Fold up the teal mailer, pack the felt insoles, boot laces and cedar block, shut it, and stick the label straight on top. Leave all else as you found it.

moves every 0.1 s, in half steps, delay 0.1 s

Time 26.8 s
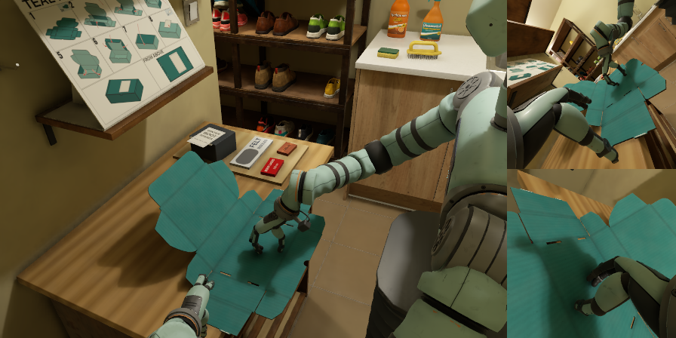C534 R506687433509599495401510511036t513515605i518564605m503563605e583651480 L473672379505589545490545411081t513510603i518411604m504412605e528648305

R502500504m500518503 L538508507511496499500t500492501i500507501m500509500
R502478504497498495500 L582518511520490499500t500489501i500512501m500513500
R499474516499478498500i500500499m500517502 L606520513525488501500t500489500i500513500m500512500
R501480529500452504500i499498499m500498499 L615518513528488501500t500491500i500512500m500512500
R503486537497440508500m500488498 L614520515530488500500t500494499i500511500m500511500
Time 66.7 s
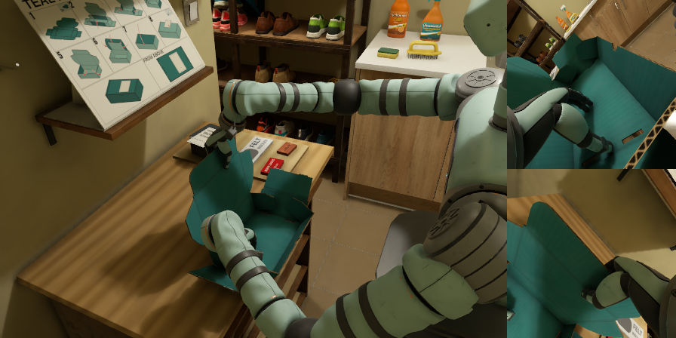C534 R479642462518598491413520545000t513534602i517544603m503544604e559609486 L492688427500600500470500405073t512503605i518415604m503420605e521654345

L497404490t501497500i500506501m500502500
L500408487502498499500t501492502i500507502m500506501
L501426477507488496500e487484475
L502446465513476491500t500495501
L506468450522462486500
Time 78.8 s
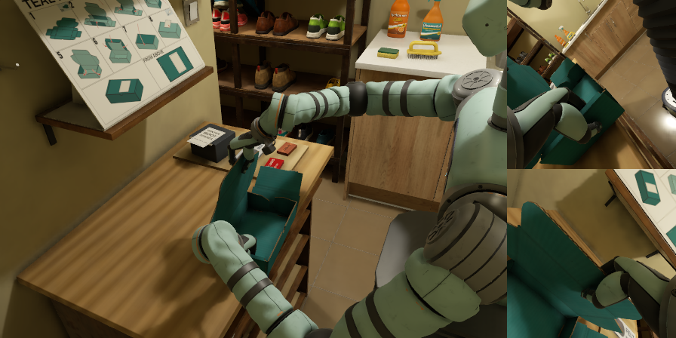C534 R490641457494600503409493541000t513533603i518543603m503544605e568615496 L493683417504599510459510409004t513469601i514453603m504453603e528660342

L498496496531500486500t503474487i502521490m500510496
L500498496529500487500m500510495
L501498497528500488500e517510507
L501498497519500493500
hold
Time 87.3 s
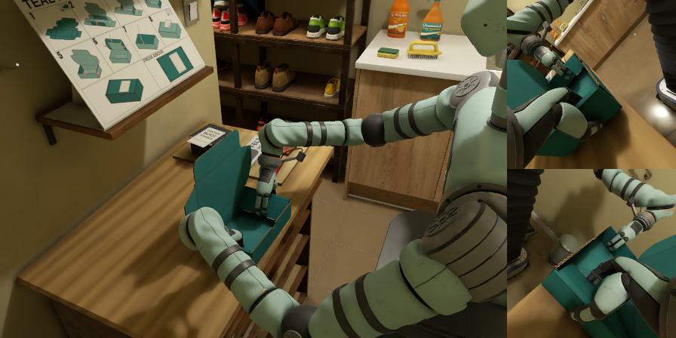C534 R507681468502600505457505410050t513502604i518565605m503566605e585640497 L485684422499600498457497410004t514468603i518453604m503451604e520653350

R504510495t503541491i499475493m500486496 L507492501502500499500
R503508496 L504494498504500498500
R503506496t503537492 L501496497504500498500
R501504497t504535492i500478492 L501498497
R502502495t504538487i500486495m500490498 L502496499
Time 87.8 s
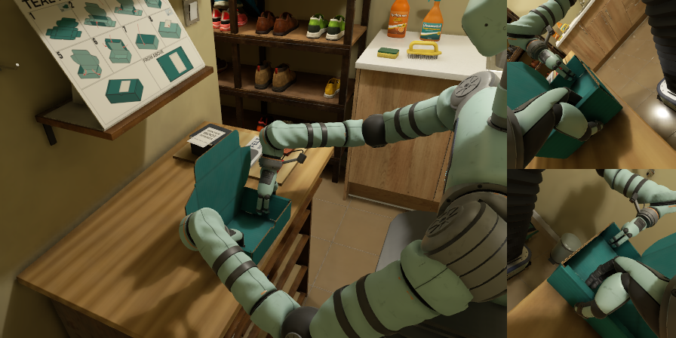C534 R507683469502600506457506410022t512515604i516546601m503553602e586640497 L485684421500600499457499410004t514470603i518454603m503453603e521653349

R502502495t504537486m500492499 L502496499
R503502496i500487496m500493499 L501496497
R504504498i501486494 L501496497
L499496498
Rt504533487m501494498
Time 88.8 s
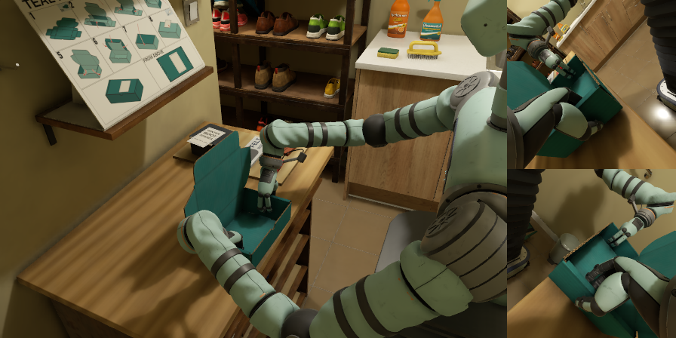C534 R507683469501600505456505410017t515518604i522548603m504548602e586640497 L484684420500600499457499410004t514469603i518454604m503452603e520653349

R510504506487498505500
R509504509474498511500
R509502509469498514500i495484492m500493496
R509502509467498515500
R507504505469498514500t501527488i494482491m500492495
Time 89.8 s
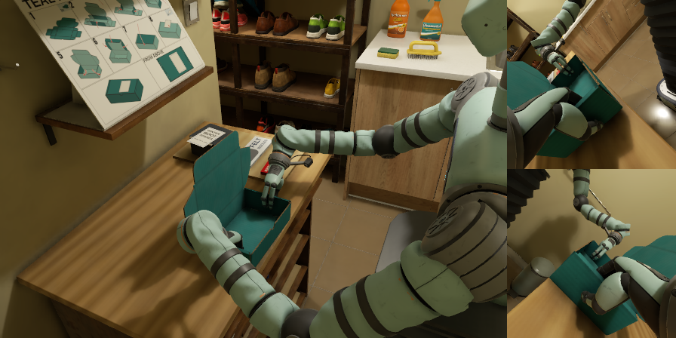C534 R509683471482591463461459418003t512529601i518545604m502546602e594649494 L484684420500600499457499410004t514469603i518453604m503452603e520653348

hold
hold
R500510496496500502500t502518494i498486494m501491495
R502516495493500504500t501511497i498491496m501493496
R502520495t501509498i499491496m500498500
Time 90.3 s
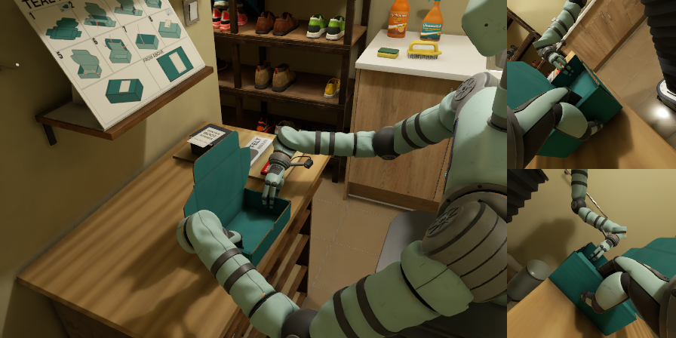C534 R509683472480590460461456419003t513530602i518546604m503546603e594649494 L484684420500600499457499410004t514469603i518454604m503452603e520653349

R499522494t501506499i500493497m501499500
R499524494497498499500t501503500i500494497
R499526494t501501501i499494498m500499500
R499522494t501501501i499495499
R502518495t500501500i500496499
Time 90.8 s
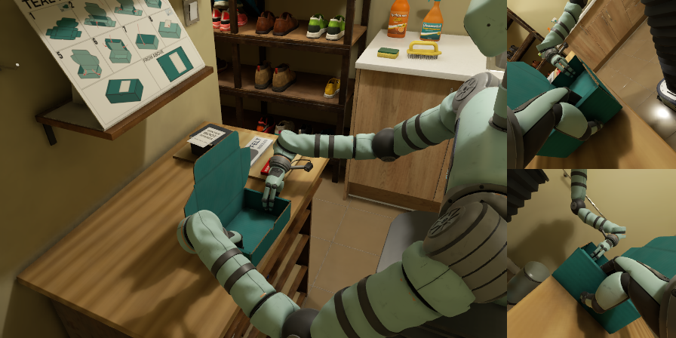C534 R509685471480589458462453420006t513528602i518547604m504547604e593650493 L484684420500600499457499410004t514469603i518453604m503452603e520653349

R503518496t500502500
Rm500501500 Li498518490m501509496
R504514498t500502500i500497499
hold
hold
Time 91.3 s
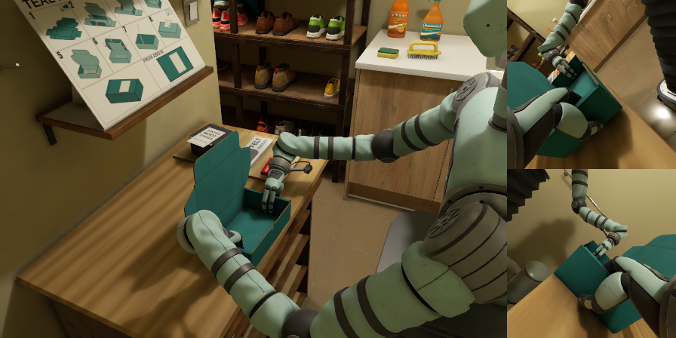C534 R508687471480589458462454420010t513525603i518547604m503547604e593650492 L484683420500600500457499410004t514469603i518453604m504452604e520653349

hold
R504500500520502492500t501506499i499495499m500499500 L503504501500502500500
R504492498544504480500t502516495i499489496m500496498 L503510501500506500500t504471484m499508496
R500488496554506474500t503525489i499483492m501492496 L503510501500506500500
R499486494555506476500t503525488i499483491 L502504499500506500500t503472485i498517491
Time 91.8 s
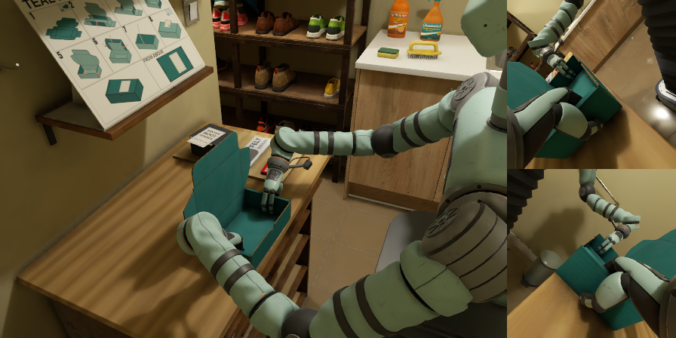C534 R509687472490597479456477413005t513528603i518545604m503546603e593648495 L484685420500600499455499411004t515469603i518453604m504452604e520653349

R490488494536500486500t503526488i499481491m500491497 L495500496500502500500
R480490497512496494500i500481491m500491497 L490498494501496502500
R470494502502492499500 L483498493501492502500t503473486
R460496505500488500500t504527487 L478498493500490500500
R455496505500488500500 L474498493500488500500t502474486
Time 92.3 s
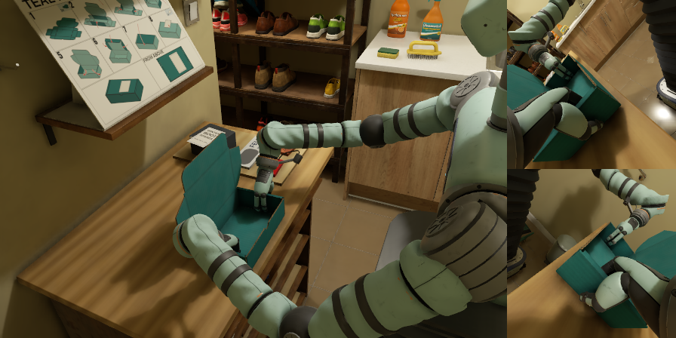C534 R502685472501600500458500409003t513528603i518544604m504544604e581639494 L481686420500600500458500409003t515468603i518453604m503452604e520652350

R456496502501490502500 L474498493500488500500
R465500502501490502500 L481502494498490501500
R476504501 L488504495499492503500
R489502501501496502500 L495502496
R500498500 L501500497
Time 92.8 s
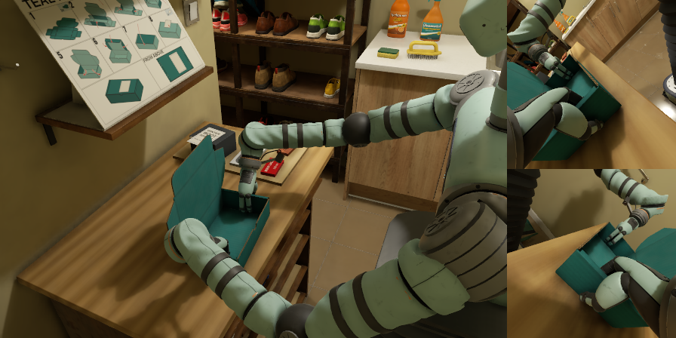C534 R493686473501600500465500406003t513528603i518543604m504544604e571634488 L476687419500600500465500406003t515468603i518453604m503452604e519652350

hold
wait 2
L501498497
R503496501e498506501 Le497506506
Re499512507 Le495512503
R503496501e501518511 L502496499e491516500
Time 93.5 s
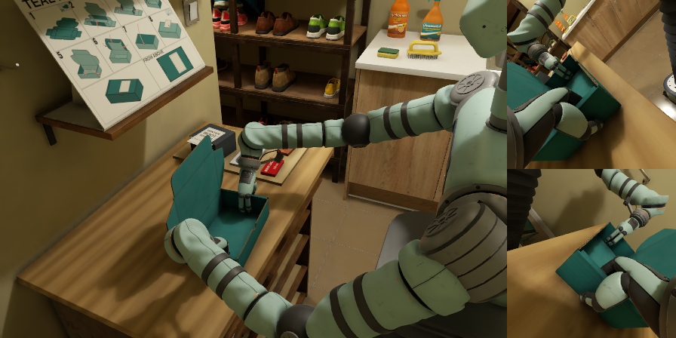C534 R493686473500600500465500406003t513528603i518543604m504544604e570634487 L476687419500600500465500406003t515468603i518453604m503452604e519652350

R503494501e500520513 Le490518498
Re501522515 Le487522498
Re500524518 L501496497e485524497
Re498528519 Le482526496
Re498530522 Le480530497
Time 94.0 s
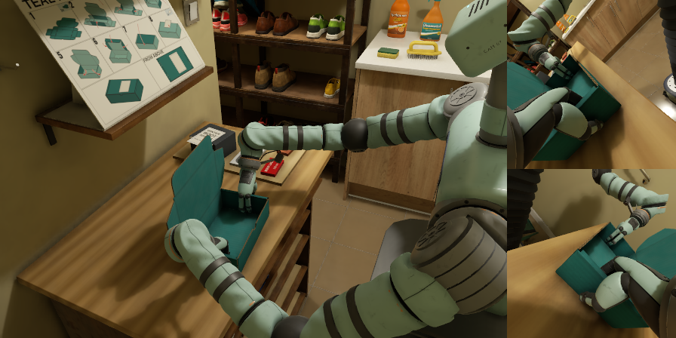C534 R493686473500600501465500406003t513528603i518544604m504544604e571640492 L476687419499600500465500406003t515468603i518453604m503452604e516658349

R503492501e496530522 Le478530496
Re496530522 Le476530497
Re493530522 L501494497e476530497
Re493530522 Lt502475487m501509495e473530496
Re491528522 Le472528494
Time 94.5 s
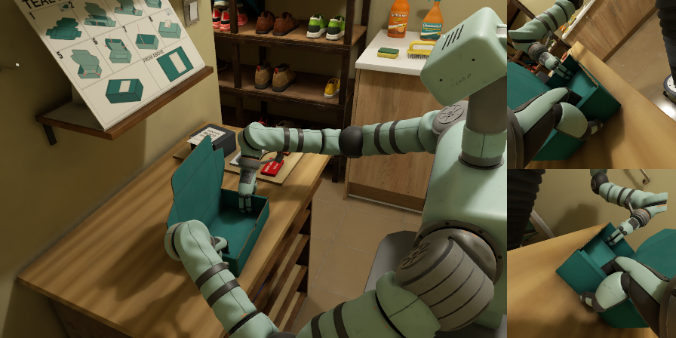C534 R493686473500600501465500406003t513528603i518544604m504544604e571649498 L476687419499600500465500406003t515468603i518453604m503452604e511667347

Re490528521 Le470526495
Re489526522 Le470526495
Re489526522 Le469524496
Re488526520 L501496497e469524496
Re486526521 Le468524499
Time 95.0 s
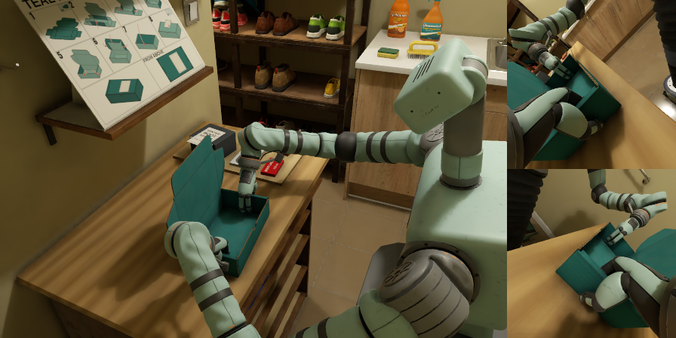C534 R493686473500600501465500406003t513528603i518544604m504544604e569658505 L476687419499600500465500406003t515468603i518453604m504452603e503675345

R503496501e486526521 Le467524497
Re487524518 L501496497e470520498
Re487518514 L501498497e475516499
Re489514510 Le480512501
R503496501e490512507 Le485510501
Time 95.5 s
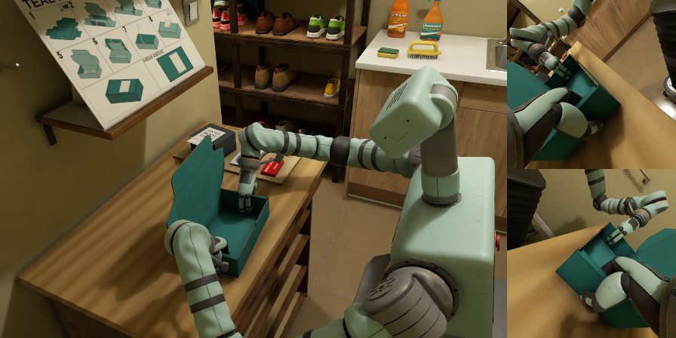C534 R493686473500600500465500406003t513528603i518544604m504544604e566664510 L476687419499600500465500406003t515468603i518453604m504452603e495681344

R502498499e491510505
L501500497
hold
hold
hold
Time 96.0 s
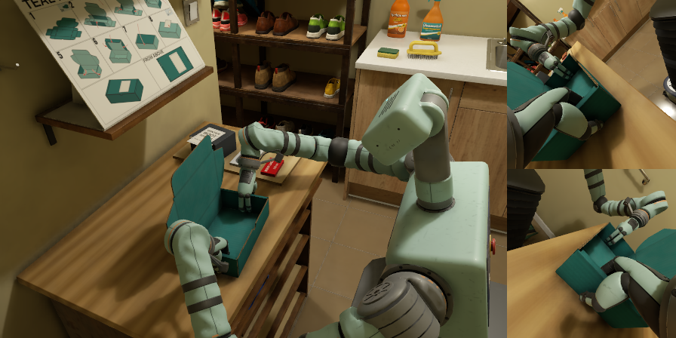C534 R493686473500600500465500406003t513528603i518543604m504544604e565666512 L476687419499600500465500406003t515468603i518453604m504452603e492683344

R503500501
Lt501475487i498519490m500508496
Rt503525489i499484491m500493496 Lt501478489i498517491m500507496
R503498501t501512496i499493497m500497498 L502498499t500489496i499508497m500503499
R503496501t500499500i501500500m500501500 L502496499t500501500i501500500m500500501
R503494501i501501500 L502494499i500499500m500499500
R503492501t500498500i500501500m500501500 L502492499t500501500i500498500m500498500
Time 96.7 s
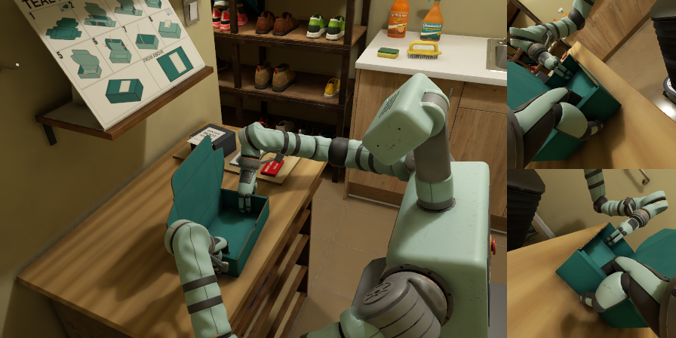C534 R493686473500600500465500406005t513527604i517544605m504545604e565666512 L476687419500600500465500406005t515470603i518452604m504451604e492683344

R503488501t500498500i500502500m500502500 L502488499t500501500i500498500
R502480499t500496500i500503500m500504500 L502480499t500503500i500497500m500496500
R504460498t500492500i500513500m500513500 L504458498t499511500i500489500m500489500
R506436499t500487501i500518500m500517501 L505434497t498517501i499483501m500484501
R503430489503504501500t500484501i500521500m500518501 L500424491502492495500t498518501i499483501m499483501e475454499
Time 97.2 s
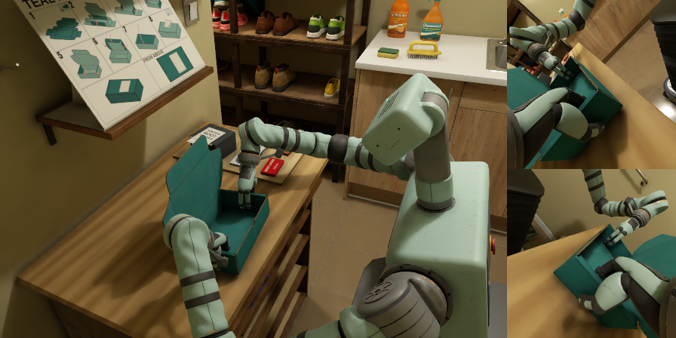C534 R493681473500600501465500406015t513522604i518550605m504551604e565663513 L476682419499600500465500406015t515474604i519447604m504446604e490679344

R496438475507510505500t500489501m500513501 L489426483505480488500m499489501
R482458448514516511500i500507500 L468440465511462478500
R472478420523524513500 L448452444520442469500
R468506408525522509500 L441466438522432464500e518514443
R471530414522514504500 L443476451520432465500e519518459
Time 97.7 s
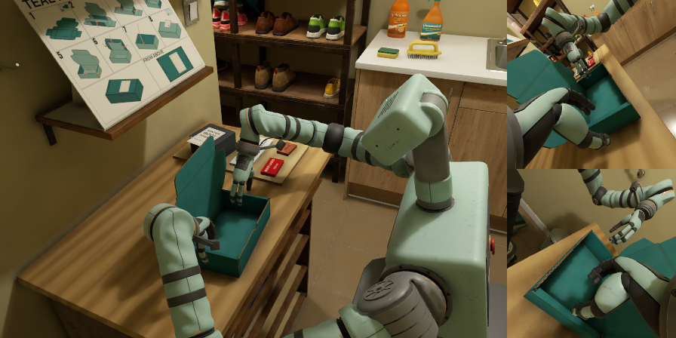C534 R489668463494599512453508412050t513508605i518570605m504570606e558653510 L470664412514598510494511401049t513491605i518430605m503430605e486670335

R474546432517506498500 L440482468523428461500e519522468
R479556450514500493500 L435486480524418456500e522526473
R483560468513494491500 L435492487527410452500e522528477
R486558482511488490500 L436496490529404451500e520528483
R492544493504490487500 L445500499525414458500e512522494
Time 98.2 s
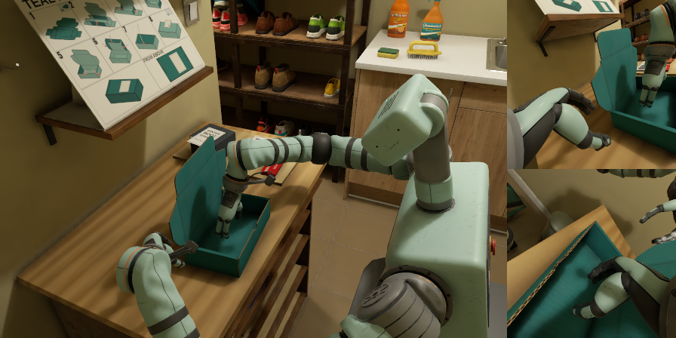C534 R481683446500595530452527416050t513507605i518570605m504570606e546655495 L450659404530579554576515436049t513492605i518430605m503429605e493677324

R496524500499496485500 L453500509520432465500e503512510
R498516505495500482500 L455500530513456477500
R499516507493500479500i501504501m500501500 L455502553506478490500
R500516509495500482500m500502500 L468502546
Ri501506501m500503501 L489500522500498500500
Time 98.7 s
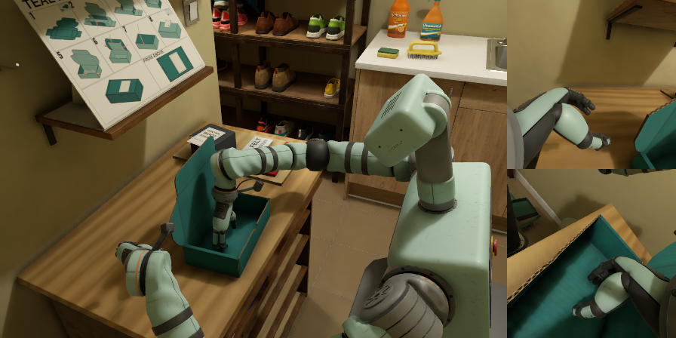C534 R480686445512596527459529414047t513507605i517567604m504569605e543654490 L437659410518564575597500477049t513492605i518430605m503429605e492677329

Ri501507501
Ri501508501m499505501
Ri502509501m499505502
hold
Ri502510501m499505502 L500496504
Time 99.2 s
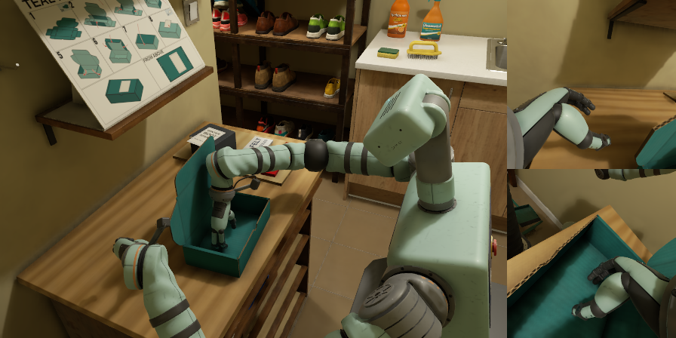C534 R480686445515596525459529413048t513507605i517567605m504569604e542654490 L435659412517564575598499478049t513492605i518430605m503429605e491677331

Ri502510501m499505502 L500496504
Ri503511501m499506502
hold
Ri503512500 L501498502
Ri503512499
Ri503513499 L503498510
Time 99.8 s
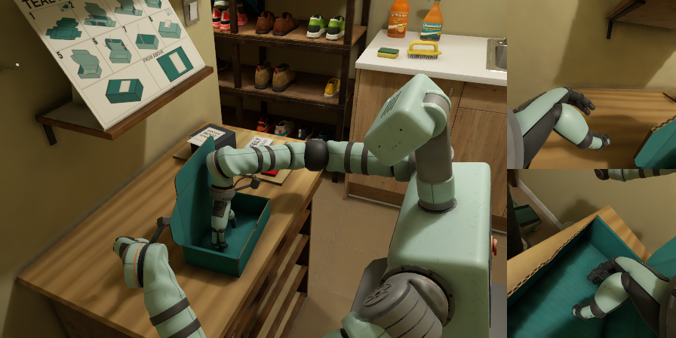C534 R480686445515596525459529413049t513507605i517568606m503570605e542654490 L436659413517564575598500478049t513492605i518430605m503429605e491677332

Rm500506501 L513496534
Ri503513499 L524496546
L531498529
Ri502512499m500506501 L533498508
Ri501511499m500506501 L535498498
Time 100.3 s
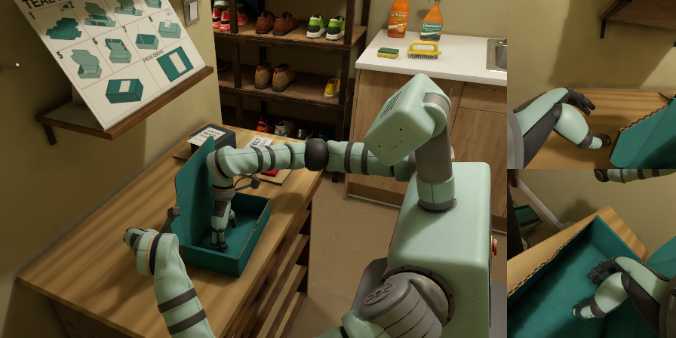C534 R480686446515596524459528413051t513507605i519571605m503570605e542654490 L440659420517564575598500478049t513492605i518430605m503429605e490678334

L537500497e509512491
Ri500510500 L539498502e506510495
Ri500509500 L539498509t501502500e505506497
Ri499509500m500507501 L537498515e502504504
L534498523t502505500
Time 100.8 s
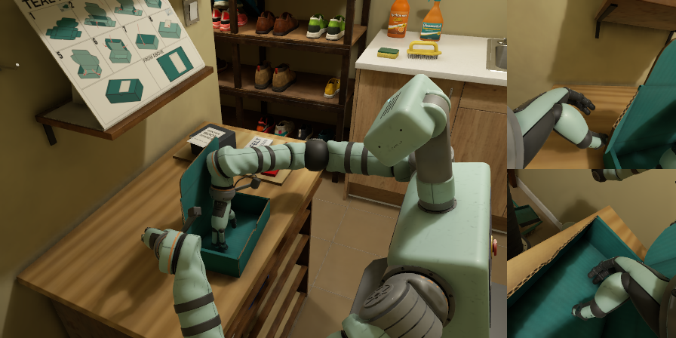C534 R480686445515596524459528413051t513507605i519572605m503570605e542654490 L450659419517564575598500479047t512489604i518430605m503429605e492680331

Ri499509500 L529498534
Ri499508500m501507501 L520498544t502507500
L511498548t503507500
Ri499508500 L500498547
L489500544
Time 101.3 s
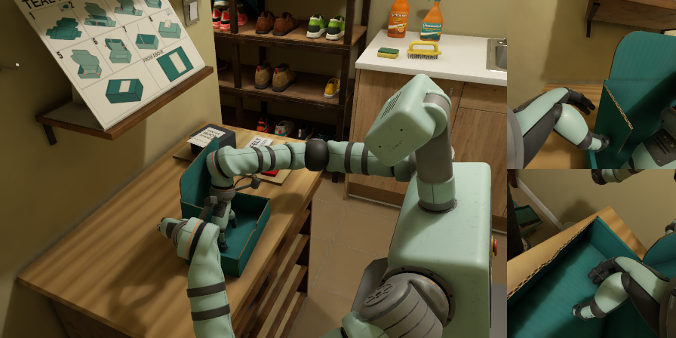C534 R480686445515596524459528413051t513507605i518572605m503571605e542654490 L457659430517564575598500478051t511494604i518430605m503429605e490680339

Ri498508500 L480500540t504502500
L472500533t504500501
L467500524
Ri499507500m501505501 L468498517t502497501
Ri499507499 L474500511t502495500
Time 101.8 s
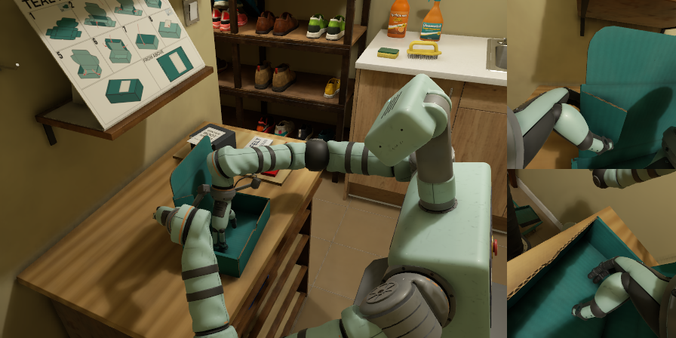C534 R480686445515596524459528413051t513507605i518571606m503572605e542654490 L452659437517564575597499478055t514497604i518430605m503429605e489678346

L488500506t501494500
Rm501504501 Lt501493500
L498498501t500493500
L507498496t500493500
Ri498506500 L535498480t500493500
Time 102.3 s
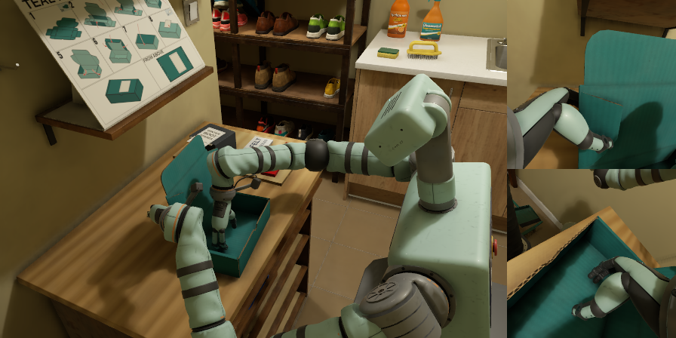C534 R480686445515596524459528413051t513507605i518571605m504572605e542654490 L448659439517564575598500478053t514495605i518430605m503429605e488677348

L556498460t500494500e513518460
Rm500503502 L548500437e516518444
L528500424e519510432
R501518506 L502500420t499501500e519502432
Ri498506500 L486498429t499503500e516500444
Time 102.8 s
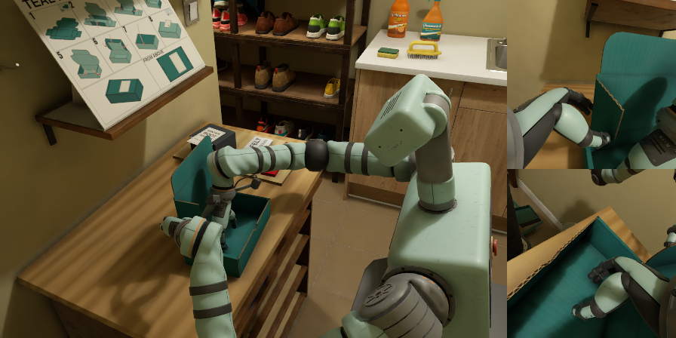C534 R480686445515596525459528413051t513507605i518571605m503571605e542654490 L458659423516564575598500479046t514488605i518430605m503429605e493681331

L489498461
L497500490
hold
Lt500501500
hold
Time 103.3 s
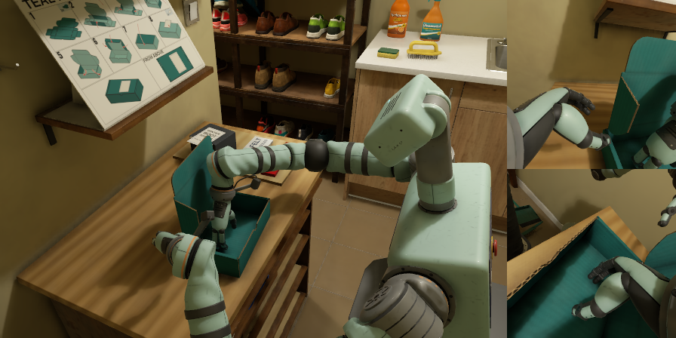C534 R480686445515596525460528413050t513507605i518570605m503571605e542654490 L456659416517564575598500478049t513491605i518430605m503429605e494681327

hold
L498500501
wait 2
R506508508506500508500t500499500i498509500m501506502 L540500490487518514500
R512492510508502520500 L580500481474538529500
R528462515498516530500i499508500m500506501 L593498479470544534500e506480463
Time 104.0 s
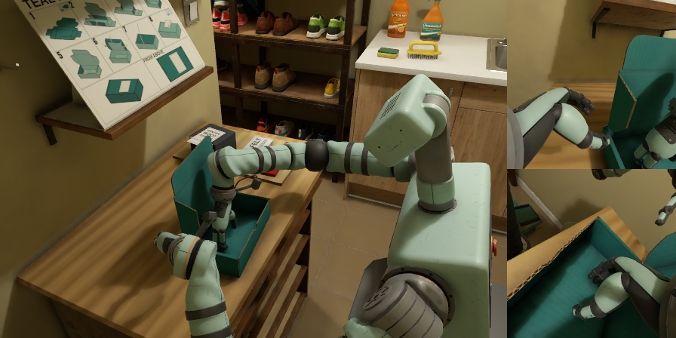C534 R480686445512596525459528413052t513507605i517572605m504572606e543654491 L459660415518568571596503473049t513492605i518430605m503429605e494680325

R542430525484528535500t500499500i500502500m500502500e555512575 L589498485470544534500e500476478
R552422539476534533500i501496500m499497499e565512577 L580500506468546534500e488472499
R551432550472538528500i501494500e571512571 L565504525467548535500e475470526
R546448566468542517500i501495500e578514568 L545508549466548534500e464470557
R543462579465544507500m500498499e584516562 L531510568466548534500e459472582
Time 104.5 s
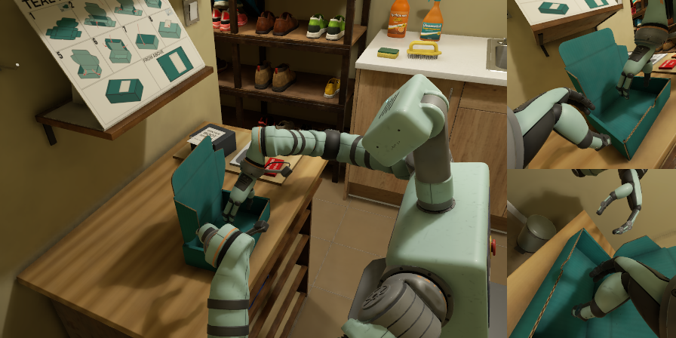C534 R489670453487598512433501426056t513506605i517575605m503574606e559657510 L480661413515590541572519433049t513492605i518430605m503429605e492673321

R539472588463544503500 L523510576467548535500e463474594
R531474594462544501500 L520512578467548535500e470476599
R517478597463540499500 L515518576466548531500e481482598
R501482598463536494500 L507526571465550525500e491486595
R489488596464534492500 L497538567465550516500e499492593
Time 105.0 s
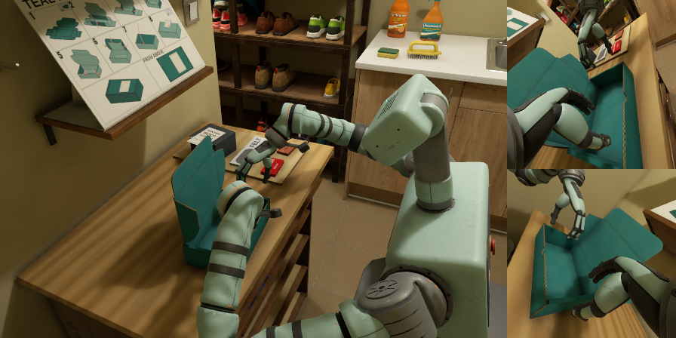C534 R498662476482597484410477463054t513506605i517573605m503572605e583661523 L486666432494600507528508404049t513492605i518430605m503429605e483665346

R479492590464534492500 L490546564464550509500e506496589
R468492577459540490500 L489550553468544508500e511500578
R461492563453546488500 L490552541473534505500e515506564
R453496549446550487500 L491554527479524499500e516514548
R448498538443554487500 L493552517485516497500e516518535
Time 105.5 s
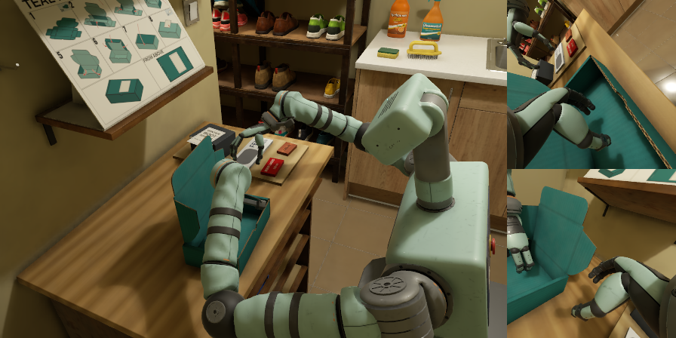C534 R492660499479586453402480507054t513506605i517573605m503572605e589662525 L484679447481596480486477404049t513492605i518430605m503429605e485663368

R446500526451546487500 L495538507489506492500e511514521
R443500512463534490500 L496518500493502486500
R435500496479520495500 L495516496493500481500
R431502484493510499500 L493518495492498480500i501496501
R455500483 L495516494493498486500i502495501
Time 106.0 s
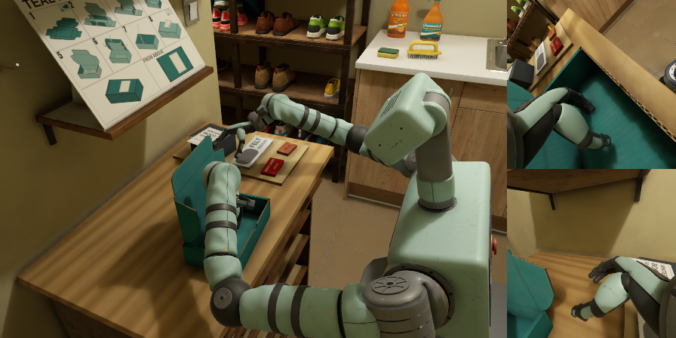C534 R476659506465565432411500546054t513506605i517573605m503572605e580662522 L483686451489595472475470408048t513492605i516433605m503430605e488663375

L496516493495500496500i502494501
Li502493501
L500516491i502492501m500497502
Li502491501
hold
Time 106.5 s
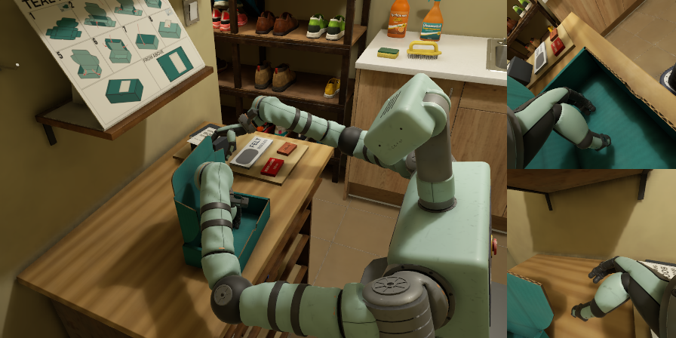C534 R471659504463564433412500548054t513506605i517573605m503572605e575662520 L482686451495596471473471408047t513492605i517433605m504431604e488663376

Li502490500m500497502
R498496496 Li502489500m500497502
hold
Li502488500m499496502
hold
Li503487499
Li503487499
R494498485 Li503486499
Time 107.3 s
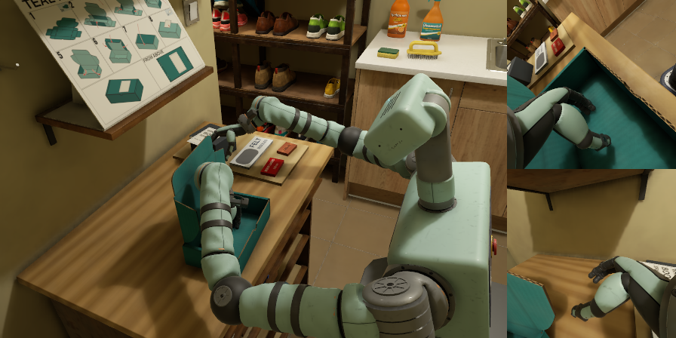C534 R470659504463564433412500548054t513506605i517573605m503572605e575662520 L482686451494596471473471408049t513492605i518431605m504430605e488663376

R484498461
R489498454500502500500 Lm500496502
R508498464 Li501490500
R524498476 Lm500495502
R531498477
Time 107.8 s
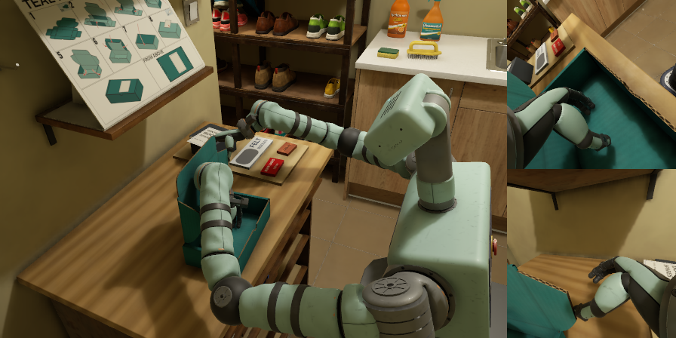C534 R470659495463564433413500549053t512507605i517573605m503572605e574662519 L482686451495596472473471408051t513492605i519427605m503430606e488663376

R530498475 Li500492500m500495501
R526498473t501497499 Li499492500
R522498468t502496499
R516498462t502494499 Li499493500
R508498460t502493500 Li499493500
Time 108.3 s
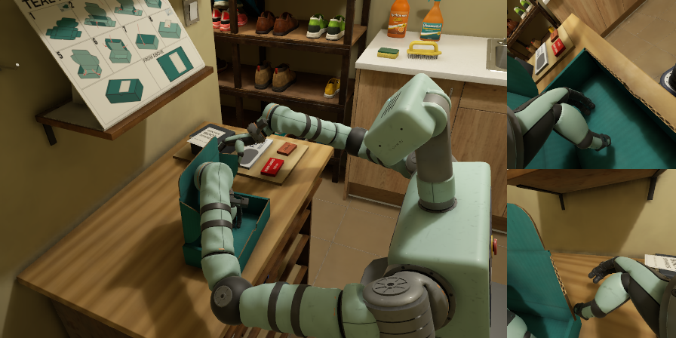C534 R478659488462564433413499549050t512510604i517573605m503572605e580663521 L482686451495596472473471408050t513492605i519428605m503430606e488663375

R498498456
R486498455t503493500 Li499494500m501494500
R475500457t503494500 Li498494500
R468498465
R462500475
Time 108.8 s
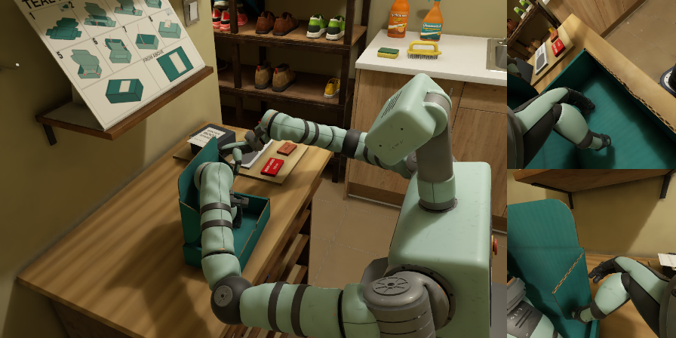C534 R475659477463564433412500548057t512503604i517573605m503572605e575664519 L483686451495596472473471408051t513492605i518428605m503429605e488663376

R459500485t503499501 Li498495500m501495501
R457500495t503501501
R459500503 Lm501496501
R465500507t501504500 Li499496500
R479500507t501505500
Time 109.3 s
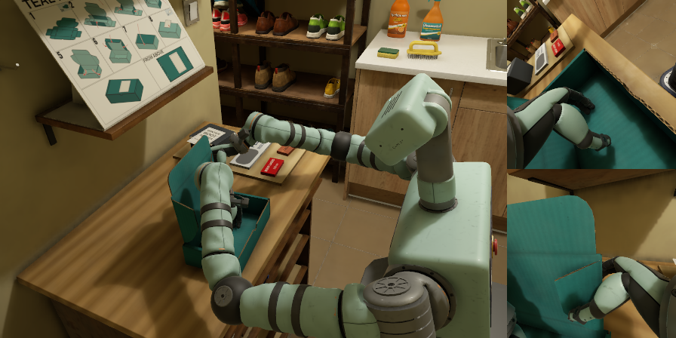C534 R464659476463564433412500548060t514500604i517573605m503572605e566663514 L483686451495596472473471408051t513492605i518428605m504429605e488663376

R488498504t500506500
Rt500507500
R498500501t499507500 Li498497501
R517500498t499508500 Lm501497501
R550498492
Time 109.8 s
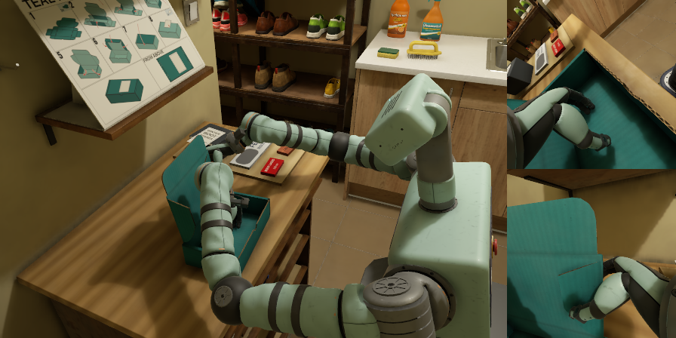C534 R463659476463564433412500548056t514504604i517573605m503572605e564662513 L483686451495596472473472408051t513492605i518428605m504429605e488663376

R572498503 Li498498500m500497501
R576500526t499504500
R565500547t499502500 Li499498500
R547500565t499498500 Lm500497501
R528500558t499496500e540502516
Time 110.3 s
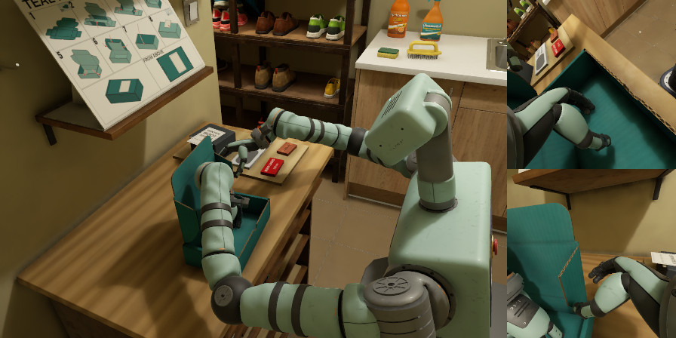C534 R482659485462564433413499549050t513510604i517573605m503572605e583663523 L483686451495596472473472408050t513492605i517429606m504429605e488663376

R509500527t500496500
hold
hold
hold
R499498498 Li499498500
hold
